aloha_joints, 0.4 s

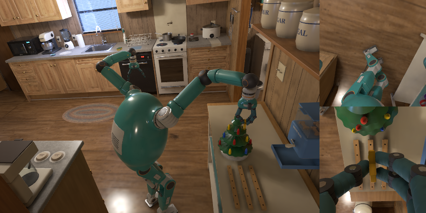R joints 139 31 89 88 58 101 124, 336 -556 316, 0 0 -100, 78 -63 0, 2, tips 0 -10 145, 12 9 146, -12 9 146. L joints 75 146 -54 111 -52 93 -32, 237 525 270, 0 0 -100, 89 -46 0, 126, tips 0 75 145, 12 -74 147, -12 -74 147. Torso joints 435. Base. Camera -457 -1080 1000, 41 74 -53, 83 -55 -12
[1.310, 2.551, -0.943, 1.937, -0.906, 1.615, -0.567, 1.00, 0.000, 0.075, 0.145, 0.012, -0.074, 0.147, -0.012, -0.074, 0.147, 2.428, 0.544, 1.558, 1.528, 1.020, 1.762, 2.164, 0.02, 0.000, -0.010, 0.145, 0.012, 0.009, 0.146, -0.012, 0.009, 0.146, 0.435, 0.000, 0.000, 0.000]

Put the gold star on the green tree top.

[1.311, 2.552, -0.942, 1.936, -0.905, 1.615, -0.567, 1.00, 0.000, 0.075, 0.145, 0.012, -0.074, 0.147, -0.012, -0.074, 0.147, 2.555, 0.411, 1.584, 1.455, 0.939, 1.852, 2.362, 0.00, 0.000, 0.010, 0.135, 0.012, -0.007, 0.139, -0.012, -0.007, 0.139, 0.435, 0.000, 0.000, 0.000]
